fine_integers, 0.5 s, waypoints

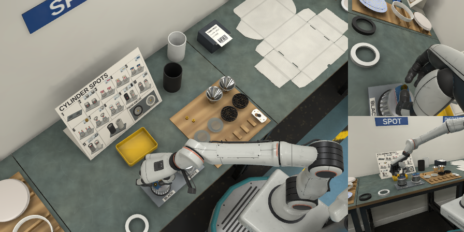R 510 352 91, 0 -1 -100, 70 71 -1, 7, tips 24 46 154, 25 87 157, 9 62 105, -14 57 93, -30 55 85. Base. Camera 214 678 1566, 26 -36 -89, -76 -65 4
51043,35171,9144,11852,29005,-160,740,2430,4601,15405,2497,8735,15669,927,6206,10463,-1431,5733,9348,-3004,5521,8456,0,0,0

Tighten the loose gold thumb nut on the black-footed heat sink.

51162,35312,8722,9373,29898,19,694,2464,4622,15407,2538,8728,15650,921,6222,10492,-1436,5730,9353,-2953,5529,8465,1,2,0
